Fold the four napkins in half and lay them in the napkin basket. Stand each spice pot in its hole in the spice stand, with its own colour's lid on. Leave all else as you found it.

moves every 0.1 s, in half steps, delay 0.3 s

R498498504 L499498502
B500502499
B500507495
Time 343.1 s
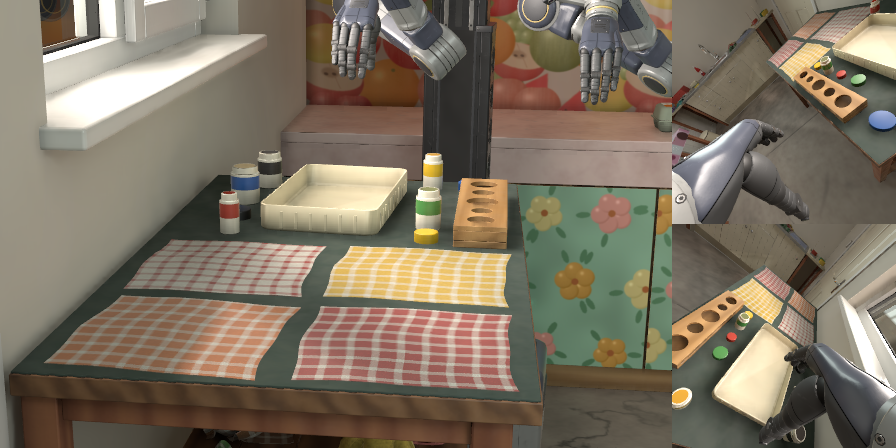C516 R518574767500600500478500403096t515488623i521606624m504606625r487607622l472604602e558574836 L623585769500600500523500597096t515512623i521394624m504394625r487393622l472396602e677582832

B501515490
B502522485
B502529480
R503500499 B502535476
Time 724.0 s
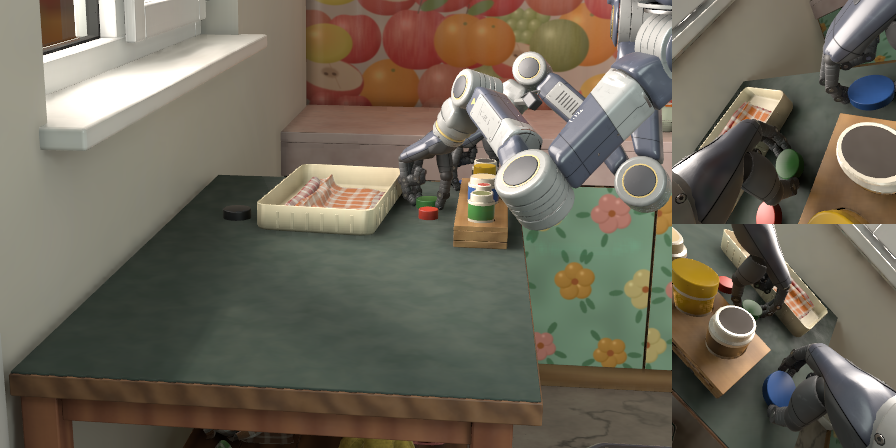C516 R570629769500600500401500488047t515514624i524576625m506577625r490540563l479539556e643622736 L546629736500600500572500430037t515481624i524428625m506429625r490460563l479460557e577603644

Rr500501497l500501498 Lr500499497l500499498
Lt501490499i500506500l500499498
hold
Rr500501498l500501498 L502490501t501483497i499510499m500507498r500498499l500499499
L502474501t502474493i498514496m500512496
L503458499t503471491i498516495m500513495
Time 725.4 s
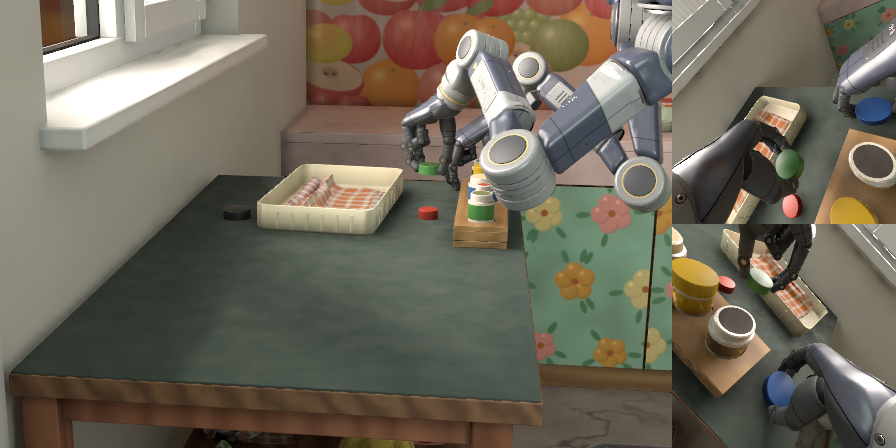C516 R570629770500600500401500488047t515514624i524576626m506576626r490543556l478541551e643622736 L547612733500600500574501433034t514479624i524429625m506431625r490457556l478459551e571595645

L513486446500478500500
L516488443498476499500e512502472
L517490441498476499500e513500471
L517492441500476500500
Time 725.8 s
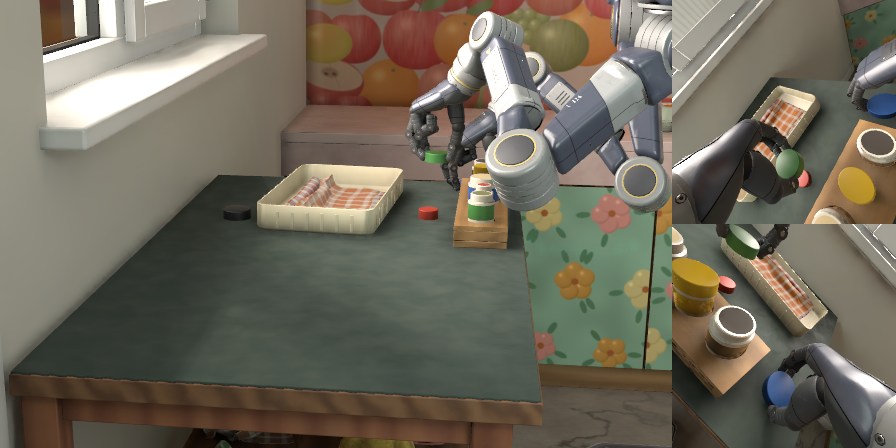C516 R570629769500600500401500488047t515514624i524576626m506576626r490543556l478541551e643622736 L549605722500600500582500443034t515479624i524429626m506431625r490457556l478459551e572595639

L516494443500476500500e518504471
L518496444498476499500e511488461
L521498448498476499500e510480455
L521500450500476500500e513478457
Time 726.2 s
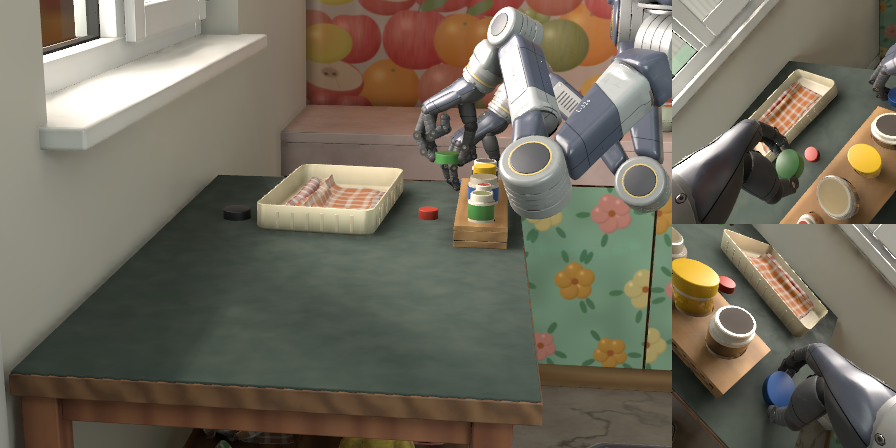C516 R570629769500600500401500488047t515514624i524576626m506576626r490543556l478541551e643622736 L552603709500600501591500459034t515479624i524429626m506431625r490457556l478459551e576596633

L521502450498478499500e514478456
L523504451498478499500e516478456
L523506451500476500500e520478458
L521508455500478500500e521476459
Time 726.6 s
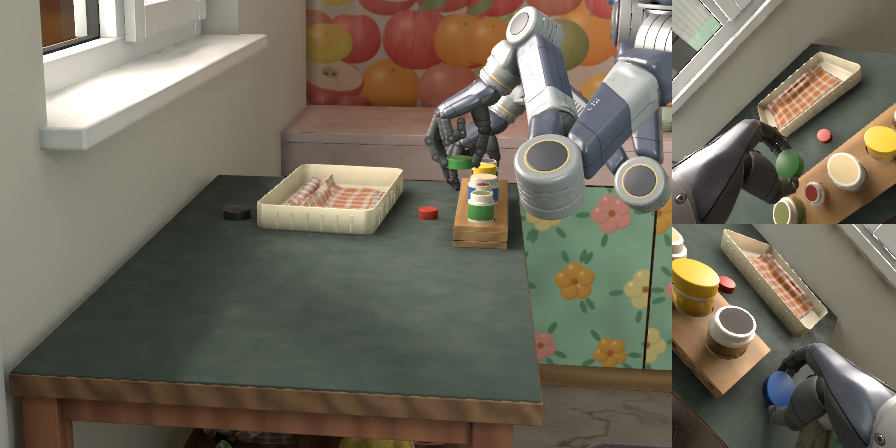C516 R570629769500600500401500488047t515514624i524576626m506576626r490543556l478541551e643622736 L556603696500600501597500477034t515479624i524429626m506431625r490457556l478459551e579593624

L519510465498482499500e517474464
L514510473498486499500i498519495e515476472
L509512482500492500500e517484475
L505510491500496500500e510490485
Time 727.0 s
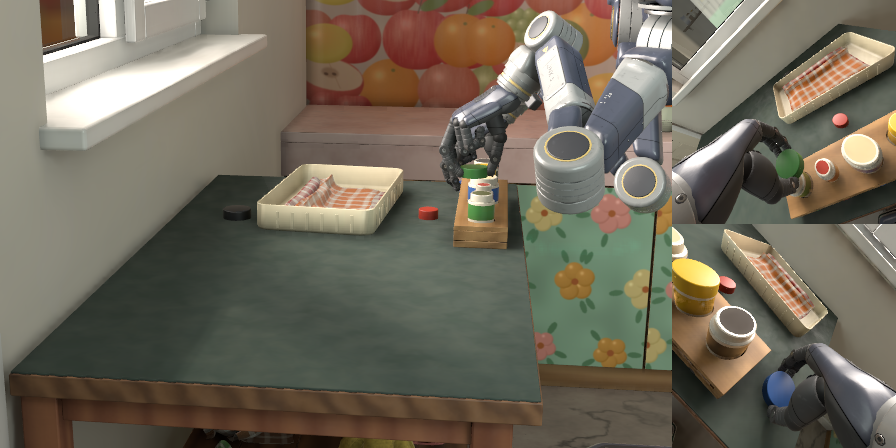C516 R570629769500600500401500488047t515514624i524576626m506576626r490543556l478541551e642623736 L560604686500600501600500494034t515479624i524429626m506431625r490457556l478459551e584588614

L504504497
hold
hold
hold
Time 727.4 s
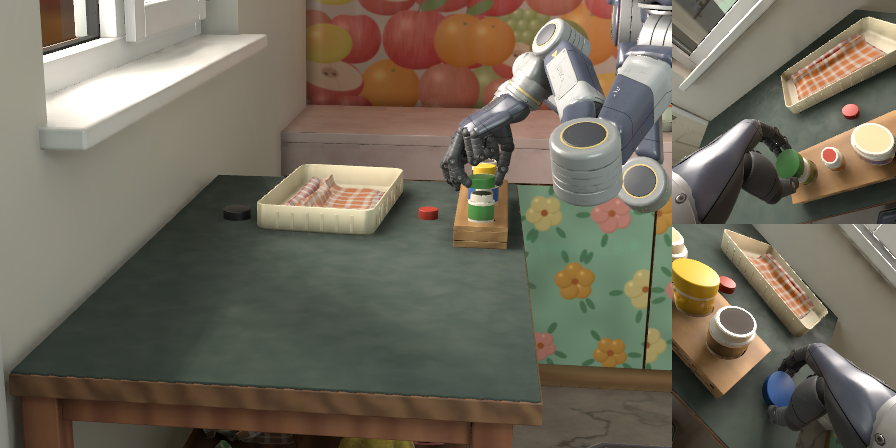C516 R570629769500600500401500488047t515514624i524576626m506576626r490543556l478541551e642623736 L562607681500600500600500502034t515479624i524429626m506431625r490457556l478459551e587585609

L502502501e499492497
L504508502e500486496
Rt499512499m500493498 L504508502e499484493
L502506501e499480493
L502506501e499480493
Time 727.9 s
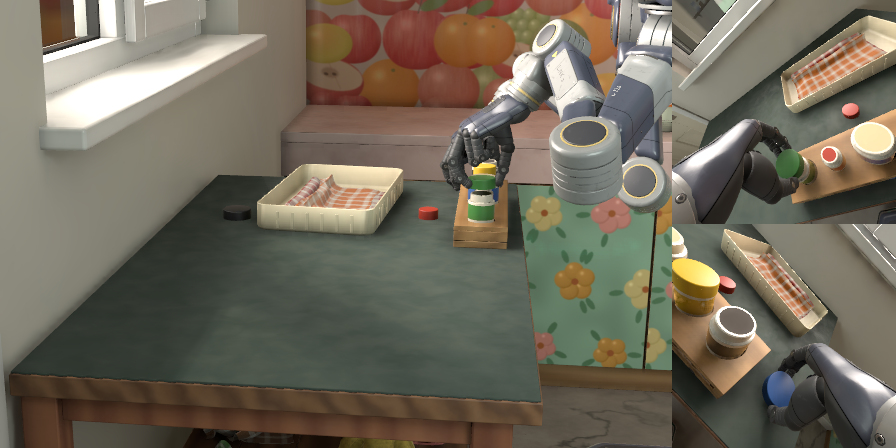C516 R570629769500600500401500488047t515514624i524576626m506576626r490543556l478541551e642623736 L562607681500600500600500502034t515479624i524429626m506431625r490457556l478459551e587584608

L502506501e500482496
L502506501e500484496
L503506499e498482495
L503506499e499488497
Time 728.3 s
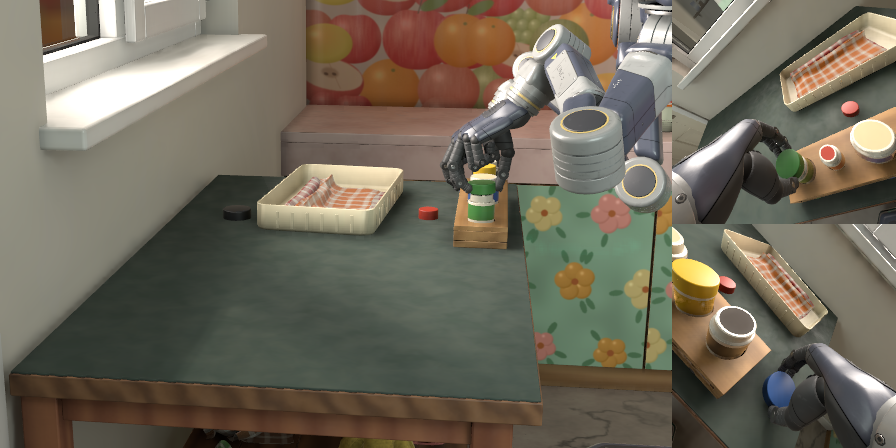C516 R570629769500600500401500488047t514514624i524576626m506576625r490543556l478541551e642623736 L562609681500600500600500502034t515479624i524429626m506431625r490457556l478459551e587580606

L502506501e502496501
L502504501e504500502
L502504501e504502502
L502504501e503502504
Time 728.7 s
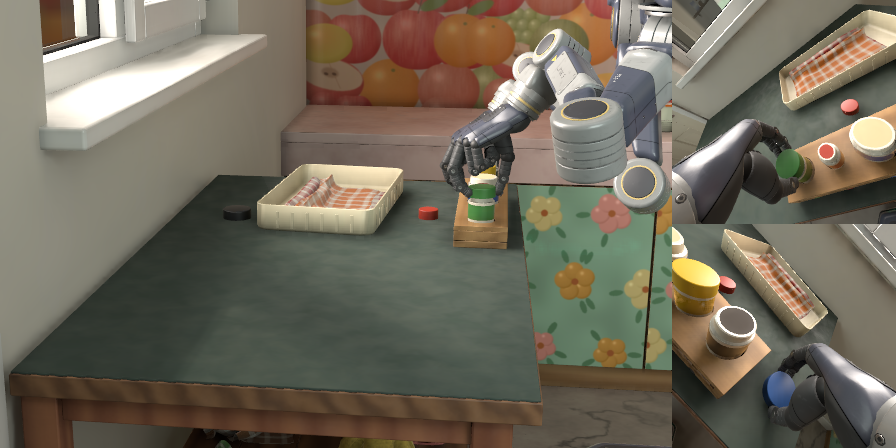C516 R570629769500600500401500488047t514514624i524576626m506576625r490543556l478541551e642623736 L562611681500600500600500502034t515479624i524429626m506431625r490457556l478459551e586577605

Rt502512499 L502504501e503502504
hold
L502502501t505468490i497519494m500514495
L502504501
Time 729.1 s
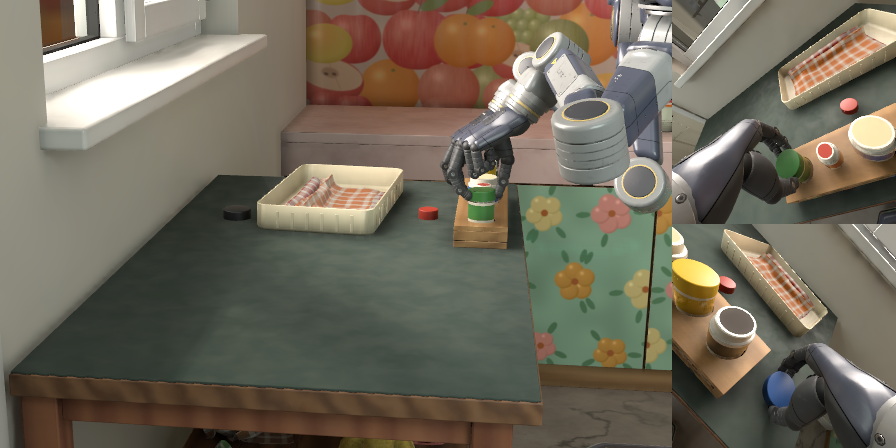C516 R570629769500600500401500488047t514514624i524576626m506576625r490543556l478541551e642623736 L562612681500600500600500502034t515479624i524429626m506431625r490457556l478459551e587577605

hold
L502498501
hold
L502500501
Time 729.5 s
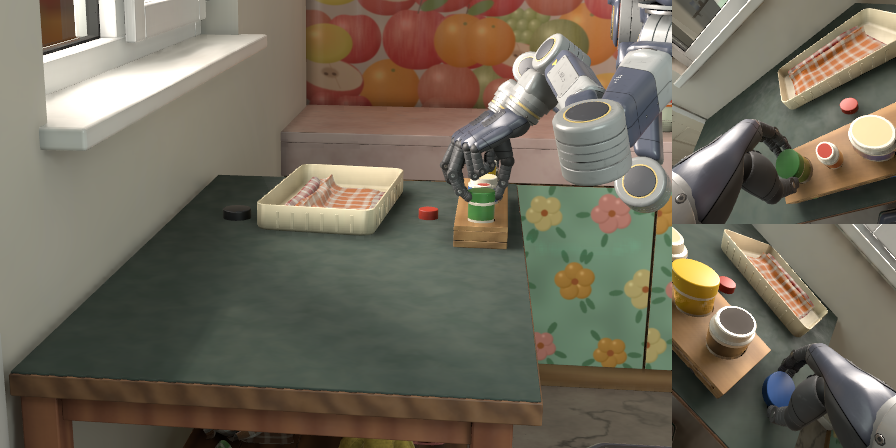C516 R570629769500600500401500488047t515514625i524576626m506576625r490543556l478541551e642623736 L562612681500600500600500502034t515480624i524429625m506431625r490457556l478459551e587577604

hold
hold
hold
Lt503466489i497520494
L502500501499510502500t504456482i497525491m500518492
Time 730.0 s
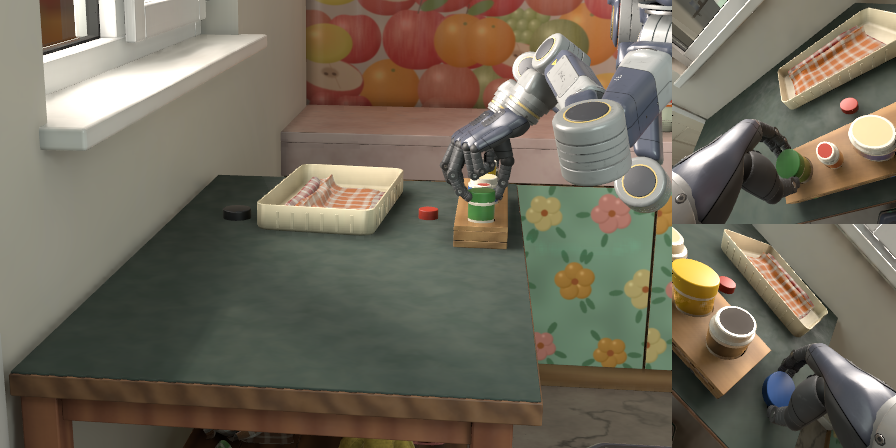C516 R570629769500600500401500488047t515514625i524576626m506576625r490543556l478541551e642623736 L562612681500600500600500502034t516480625i524429625m506431625r490457556l478459551e587577604

L502500501499524502500t504455481m500519492
L502500501498530499500
L504500502498534499500
L504502502500534500500
Rt500512498i500495499 L502500501502534501500
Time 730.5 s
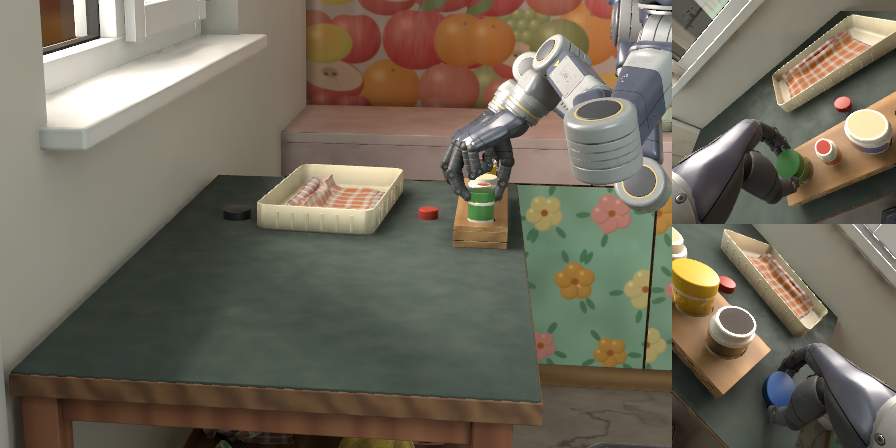C516 R570629769500600500401500488047t515514625i524576626m506576625r490543556l478541551e642623736 L562612681500600500600500490034t516479624i523429625m507431625r490457556l478459551e590577602

L502500501500534500500
L502502501500534500500
L502502501501534498500
L503502499501534498500
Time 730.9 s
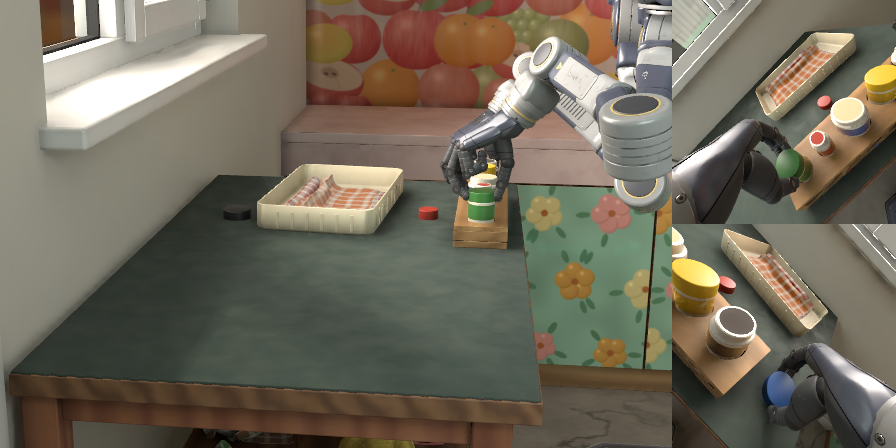C516 R570629769500600500401500488047t515514624i524576625m506576625r490543556l478541551e642623736 L562612681499600499594500465034t515479625i524429625m507431625r490457556l478459551e600574596

L502502501500534500500
L502500501500534500500
L503502499500534500500
L503502499500534500500
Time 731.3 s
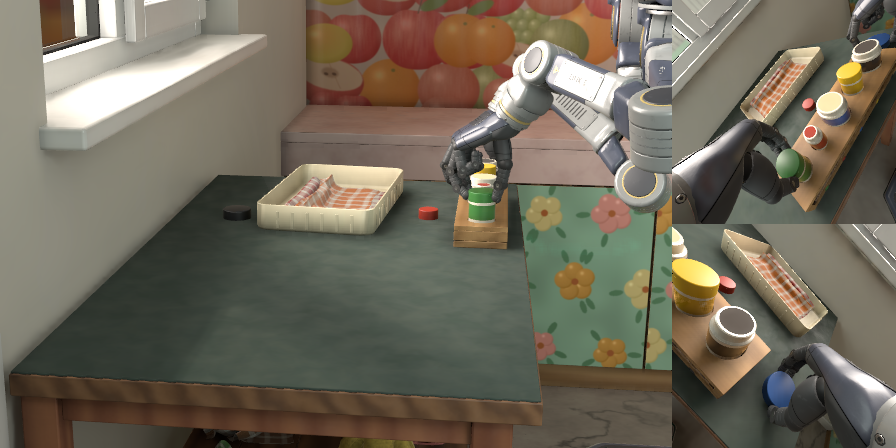C516 R570629769500600500401500488047t515514624i524576625m506576625r490543556l478541551e642623736 L562613681500600500581500442034t516479624i524429625m507431625r490457556l478459551e607571592

L502502501498536499500
L502502501498536499500
L502502501500534500500
L502502501500534500500
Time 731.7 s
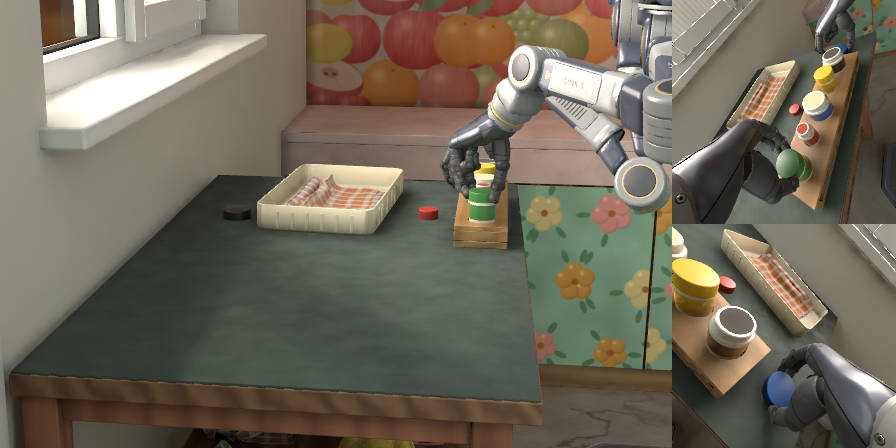C516 R570629769500600500401500488047t515514624i524576625m506576625r490543556l478541551e642623736 L562613681500600500563500423034t516479624i524429625m507431625r490457556l478459551e611568590

L502502501498534499500
L502502501498534499500
L502502501498536499500
L502502501500536500500
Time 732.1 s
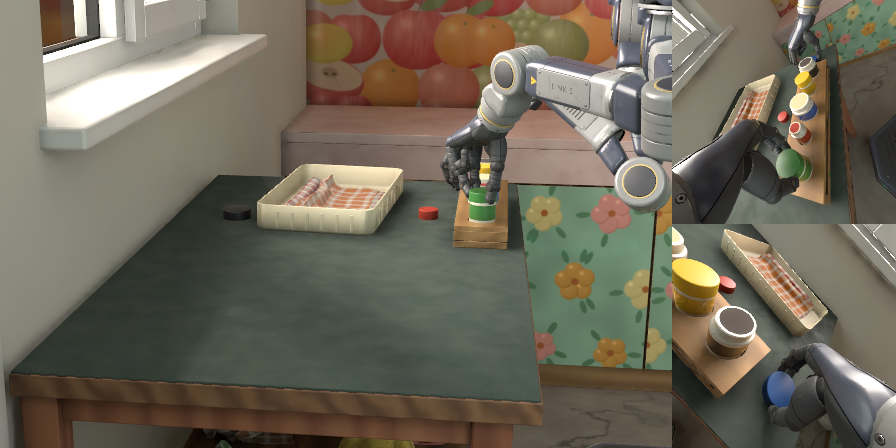C516 R570629769500600500401500488047t515514624i524576625m506576625r490543556l478541551e642623736 L562613681500600500541500409034t516479624i524429625m507431625r490457556l478459551e610567590

L503502499500524500500
L504502500498510499500
hold
hold
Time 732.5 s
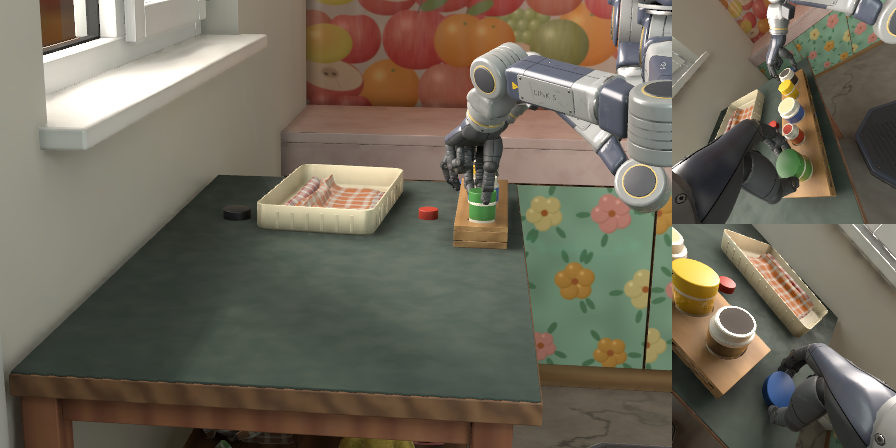C516 R570629769500600500401500488047t515514624i524576625m506576625r490543556l478541551e642623736 L562613681500600500517500401034t516479624i524429625m507431625r490457556l478459551e607569591

L503504499
L503508499
L503512499
L503516499
hold
L503516499i497523493m498520492
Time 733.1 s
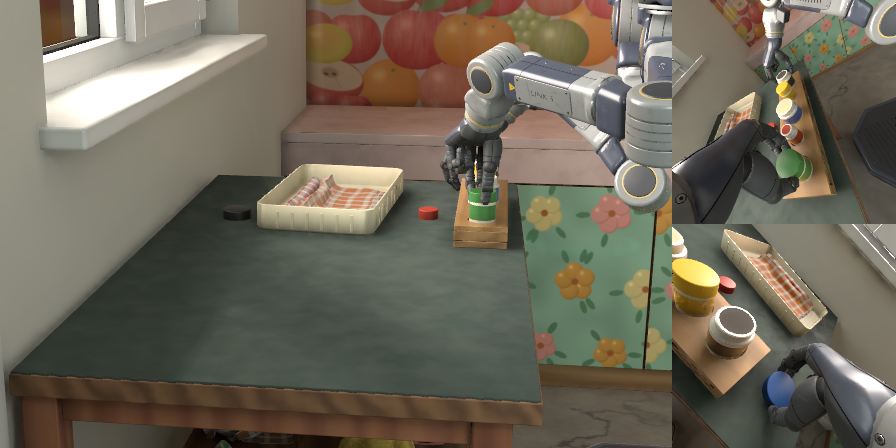C516 R570629769500600500401500488047t515514624i524576625m506576625r490543556l478541551e642623736 L562613681500600500514500401034t515479624i524429625m507431625r490457556l478459551e606569592

L503518499
hold
hold
hold
hold
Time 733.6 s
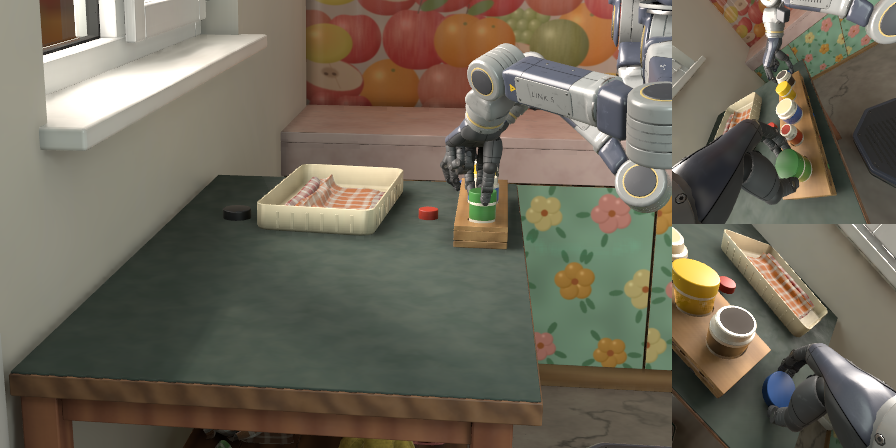C516 R570629769500600500401500488047t515514624i524576625m506576625r490543556l478541551e642623736 L562613682499600501515501401034t515479624i523430625m506432624r489457556l478459551e606570592

hold
L501512498
L501508498
L501504498
L503500499
L502496501
L502492501
L502492501
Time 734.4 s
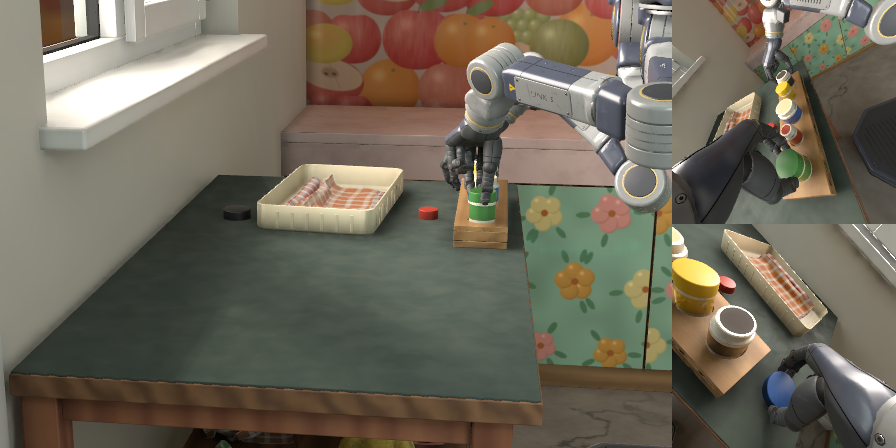C516 R570629769500600500401500488047t515514624i524576625m506576625r490543556l478541551e642623736 L562613681500600500514500401034t515479624i523429625m506431625r490457556l478459551e606570592

L504492502
hold
hold
hold
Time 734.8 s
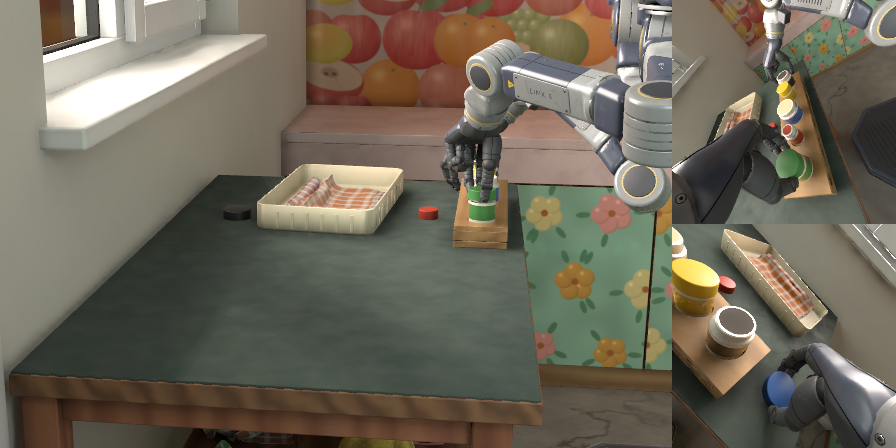C516 R570629769500600500401500488047t515514624i524576625m506576625r490543556l478541551e642623736 L562612681500600500514500401034t515479624i523429625m506431625r490457556l478459551e606569592

hold
hold
L502500501
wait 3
L504502502
L504506502
L502506501
L501504503
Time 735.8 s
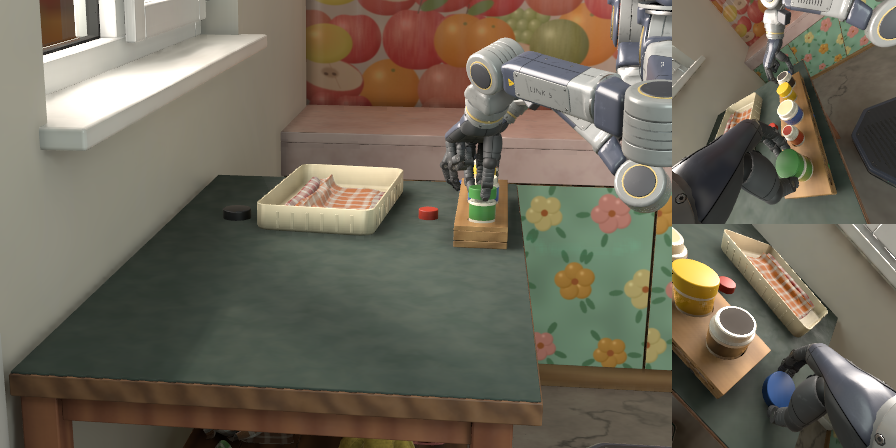C516 R570629769500600500401500488047t515514624i524576625m506576625r490543556l478541551e642623736 L562611681500600500515499401034t515479624i523429625m506431625r490457556l478459551e605569592

L501504503i498525492m500521491
hold
L503504499
hold
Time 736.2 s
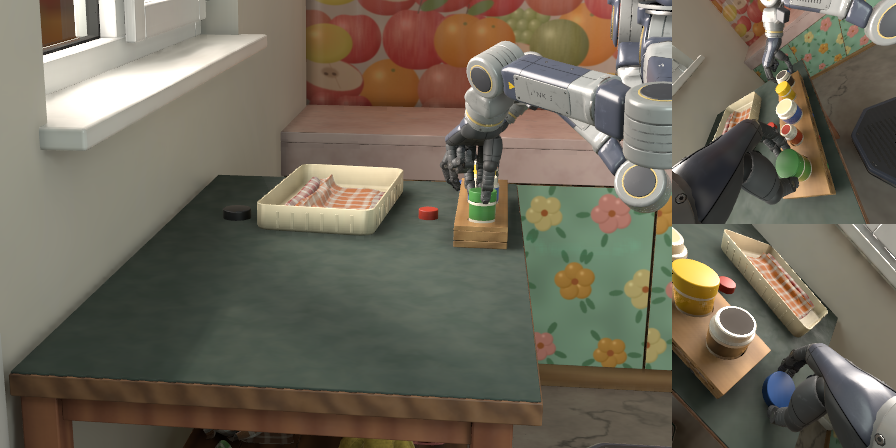C516 R570629769500600500401500488047t515514624i524576625m506576625r490543556l478541551e642623736 L562612681500600500515500401034t515479624i523429625m506431625r490457556l478459551e606570592

L502498501500500500500
hold
L502500501
hold
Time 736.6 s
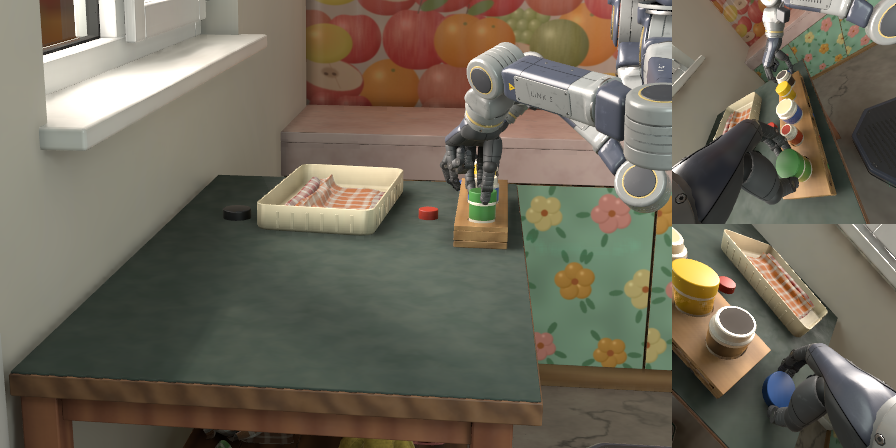C516 R570629769500600500401500488047t515514624i524576625m506576625r490543556l478541551e642623736 L562613682500600500515500401034t515479624i524429625m507431625r489457556l478459551e606570592

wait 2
Lt505460485i497522493m498519492
Lt502481496i499510498m499509497
Lt500501500i500499500m501500500
Lt500502500i500498500m501498500
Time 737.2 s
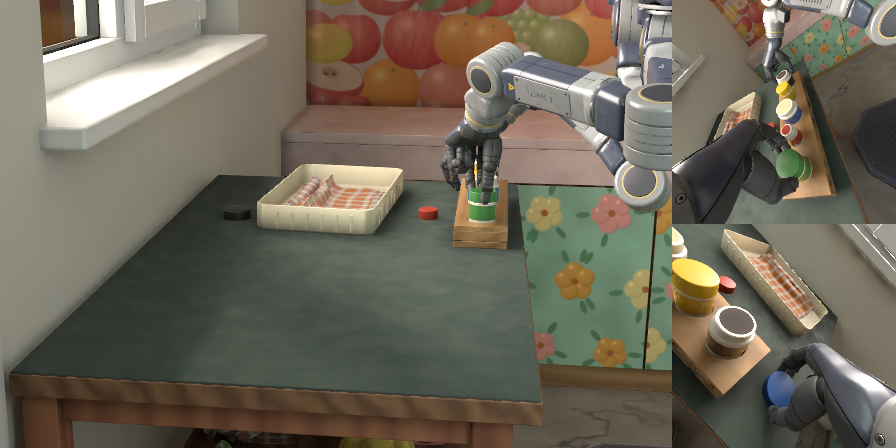C516 R570629769500600500401500488047t515514624i524576625m506576625r490543556l478541551e642623736 L562612682500600500515500401034t515479624i524429625m507431625r490457556l478459551e606570592

Lt500502500i500497500m501497500
Lt500503500i500496500m500496500
Rt501512499i499495499m501493498 Lt500505500i500494500m500493500r500502502l500501501
Lt500503500i500496500m499495500r500501504l501502505
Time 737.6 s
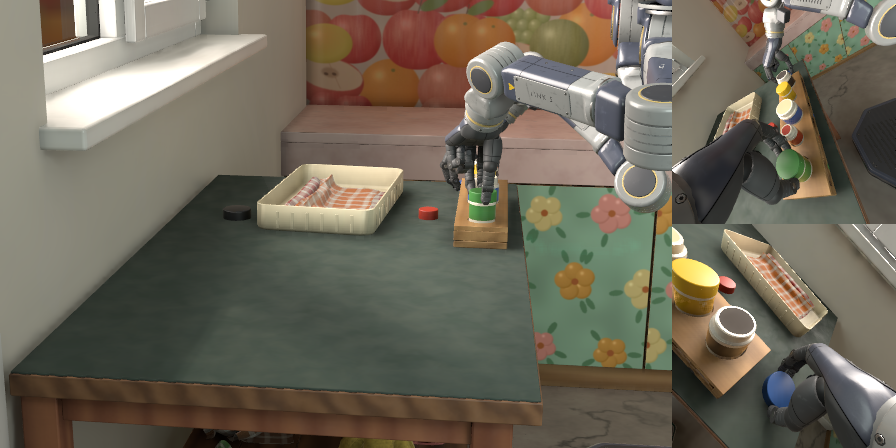C516 R570629769500600500401500488047t515514624i524576625m506576625r490543556l478541551e642623736 L562612682500600500515500401038t515482625i524427626m507430625r490457556l478459551e606570592

Lt500500499i500499500r501503505l500501504
Lt500498500m499500500r500501506l501501503
Ll501500502
Li500501500r500499503l501500502
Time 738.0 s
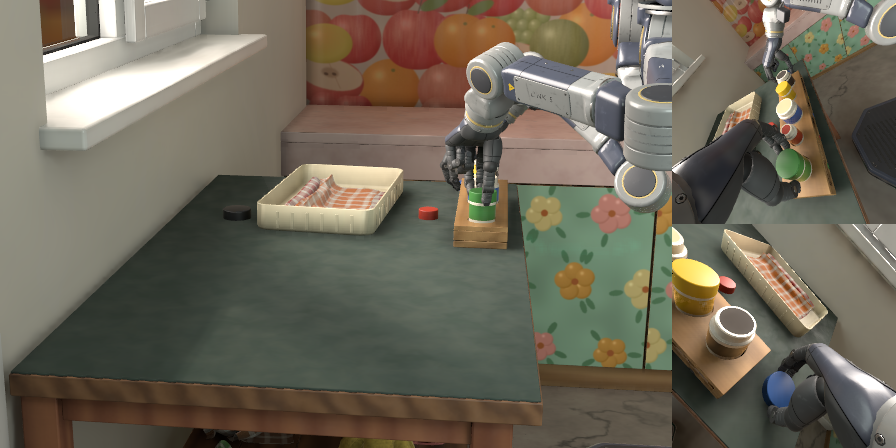C516 R570629769500600500401500488047t515514624i524575625m507576625r490543556l478541551e642623736 L562613681500600500515500401048t515486625i524422626m507423625r490459558l478460552e606570592

Lr500500502
Lr500500502l500500502
Lr500500502
Ll500500502
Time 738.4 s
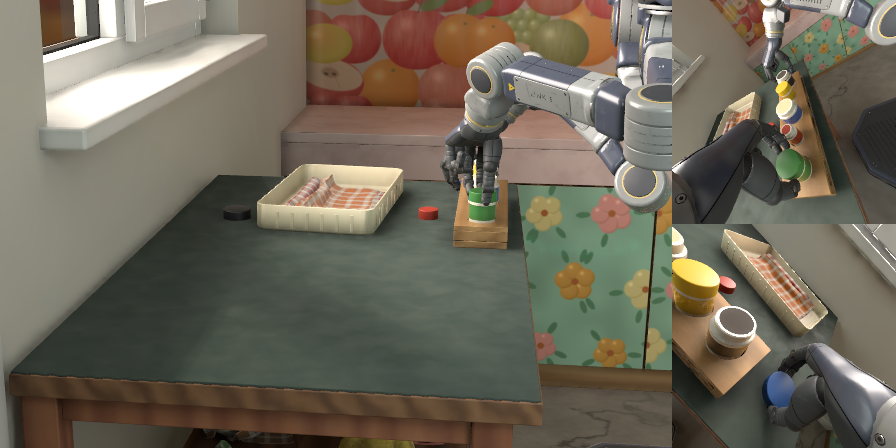C516 R570629769500600500401500488047t515514624i524575625m507576625r490543556l478541551e642623736 L562613682500600500515500401046t515484625i524423626m506423625r490460564l479460557e606570592

L502490501
L504480502
L504472502l501501501
L502472501
L499472502
L496472503
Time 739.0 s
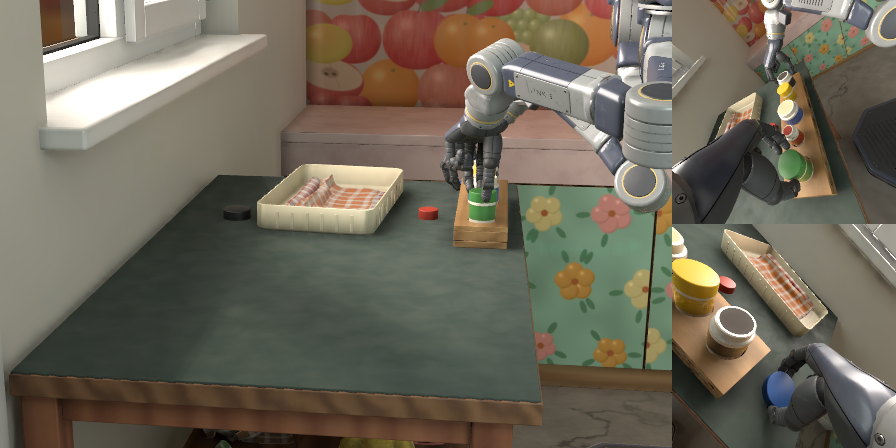C516 R570629769500600500401500488047t515514624i524575625m507576625r490543556l478541551e642623736 L562611682500600500515500401046t515484625i524423626m506423625r490460566l478460559e606569592

L496482503
L499492502
hold
hold
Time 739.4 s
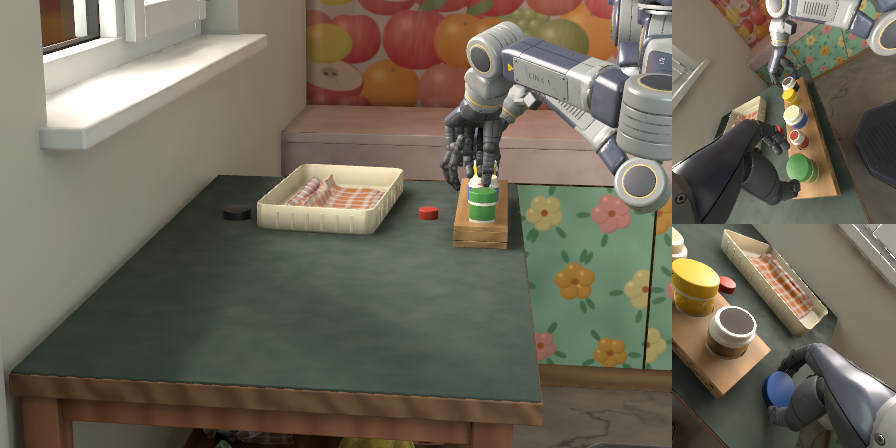C516 R570629769500600500401500488047t515514624i524575625m507576625r490543556l478541551e642623736 L562604682500600500515500401046t515484625i524423626m506423625r490460566l479461560e604567592

R502486501 L486496506499494502500t500501500i500498500m500498500
R502470501t503521497i499491499m499490497r500500501l500500501 L468494510499488502500t500505500i500495500m500495500e476484508
R502460501t504533492i498486497m499484494 L451492515500482500500m500495500e468482510
R502452501t504536491i498484497m499483494 L439490518500476500500e460482515
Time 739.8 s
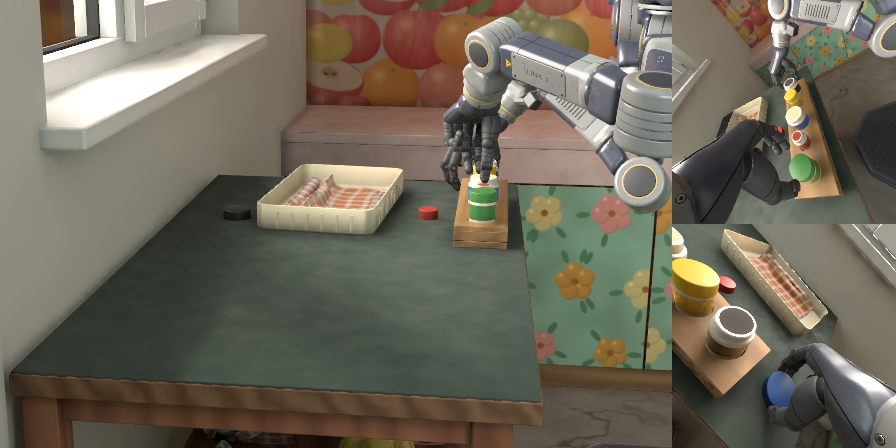C516 R570629769500600500401500488047t515514624i524575625m507576625r490543556l478541551e642623736 L561604682500600500515500401046t515484625i524423626m506423625r490460566l479461560e604566592

R502452501t502536490i498483496m500482494l501500500 L434492518502474501500e462484516
R502456501r500500499e442482490 L436494519502476501500
R504460497 L437496521501476503500
R504466493l500500499 L436498523501474503500
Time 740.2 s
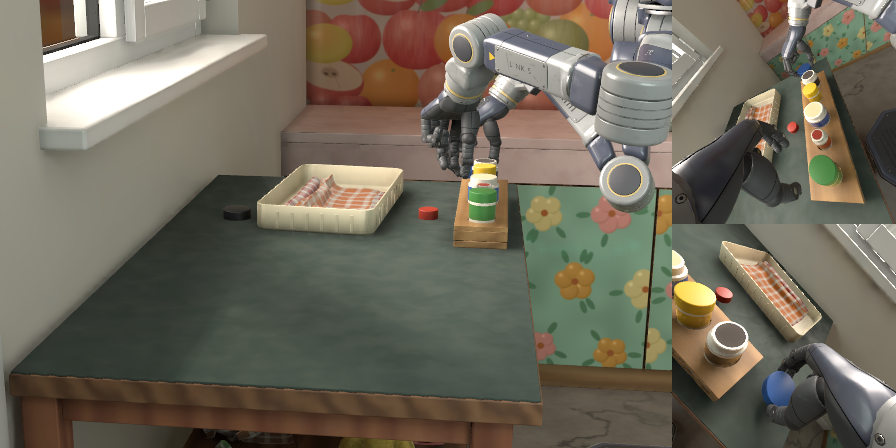C516 R570621769500600500401500489045t517515624i524575625m506575625r490543557l478541552e634622736 L551602685500600500528500404055t515488625i524419626m506418625r490460566l479461560e597562595

R500468487e464478479 L436498523501476503500
R501470480e465460450 L436498523501476503500
R502472474e476456442 L435498525501474503500
R502476470e490466454 L437498526501476503500
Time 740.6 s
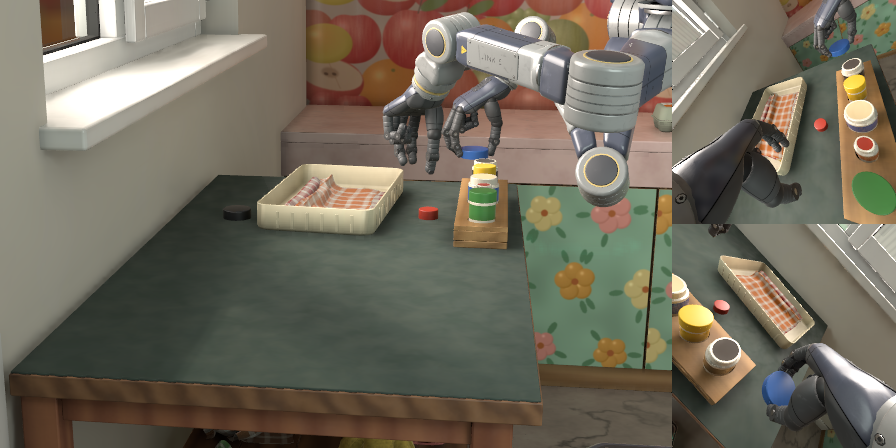C516 R570612768500600500401500488045t516515624i524575625m507575625r490543556l478541551e623618734 L536601689499600501546501411055t515488625i524418626m506418625r490460566l479461560e588560600

R502480470e502472461 L439498527501476503500
R501484469e510472460 L439498527501476503500
R501488467e519474460 L439498527501478503500
R501492467t501535490m499482494r500501500e526486473 L438500528501480503500
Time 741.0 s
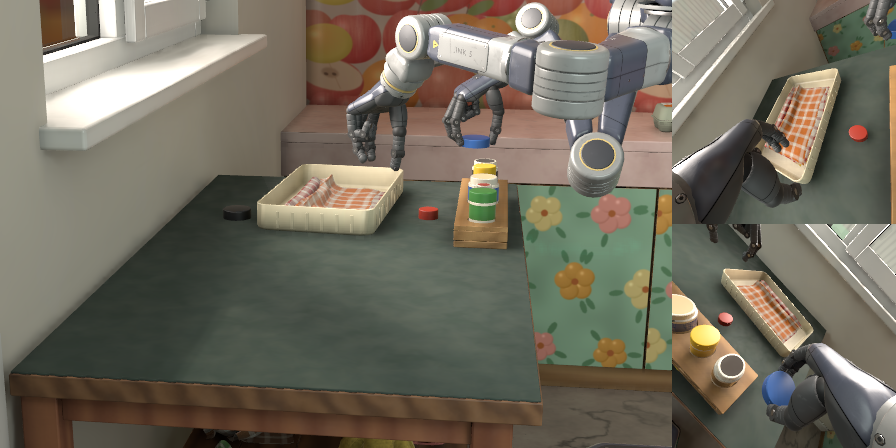C516 R570606763500600500401500488045t516515624i524575625m507575625r490543556l478542551e618610724 L521601694498600501561502421055t515488625i524418626m506418625r490460566l479461560e579557607

R502494462e531496484 L437500530501482503500
R501494460 L438502533501484503500
R501494455 L439502534501484503500
R502496454 L440502532499484502500e469492559
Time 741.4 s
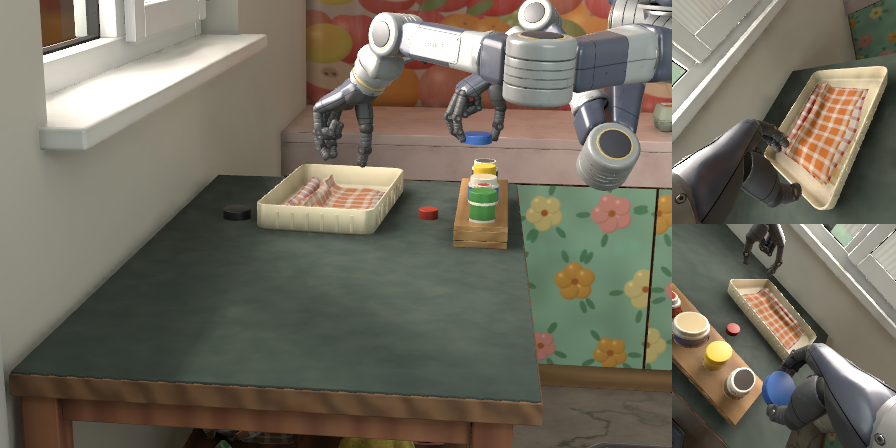C516 R570603755500600500401500488045t516515624i524575625m506575625r490543556l478542551e622606716 L507601700497600502574503433055t515488625i524418626m506418625r490460566l479461560e570555616

R502496449 L439504531499484502500e469492563
R500496448 L439504531501484503500e476500564
R499498445 L440508528501484503500
R500500444 L441508526501484503500
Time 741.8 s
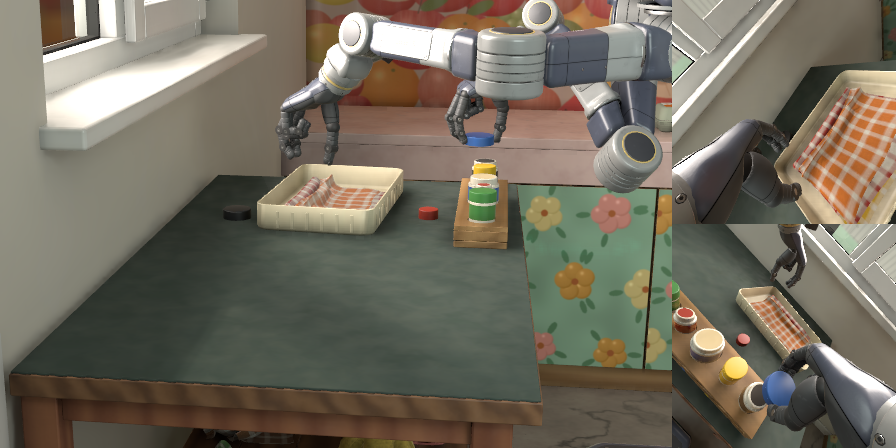C516 R569602745500600500401500488045t516515624i524575625m506575625r490543556l478542551e630606714 L492602707497600502582504443055t515488625i524418626m506418625r490460566l479461560e563554629

R499502436t500535490 L440512525501488503500
R496502430e531498493 L438516524501494503500
R497506428e529498492 L442524520501496503500
R498510431e525502500 L449530516499494502500
